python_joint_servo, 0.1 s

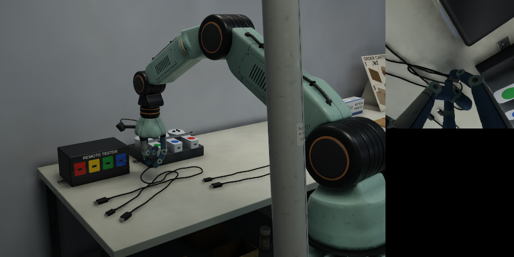R joints -5 46 68 -1 58 71, 607 54 46, 0 0 -100, 41 -91 0, 19, tips 0 28 102, 11 3 148, -13 5 149. Torso joints 258. Base. Camera -467 661 525, 78 -56 -29, -58 -82 1
arm.servo_j([-0.085, 0.798, 1.182, -0.012, 1.009, 1.235])
arm.gripper.move(0.019)
arm.move_thumb(0.000, 0.028, 0.102)
arm.move_index(0.011, 0.003, 0.148)
arm.move_middle(-0.013, 0.005, 0.149)
torso.move(0.258)
base.move(0.000, 0.000, 0.000)

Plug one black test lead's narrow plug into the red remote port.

arm.servo_j([-0.077, 0.787, 1.188, 0.000, 1.012, 1.194])
arm.gripper.move(0.004)
arm.move_thumb(0.000, 0.028, 0.103)
arm.move_index(-0.004, 0.002, 0.141)
arm.move_middle(0.002, 0.004, 0.143)
